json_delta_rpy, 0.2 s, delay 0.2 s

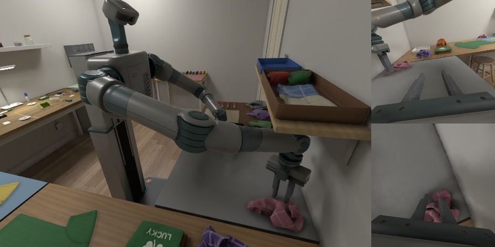R 784 -213 784, 2 -1 -100, 83 -56 2, 33. L 499 -14 838, -1 -97 -26, -100 1 0, 55. Camera 591 -769 1377, -27 85 -46, 96 28 -5

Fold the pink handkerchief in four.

{"right": {"position": {"x": 0.0, "y": 0.1, "z": -1.1}}}
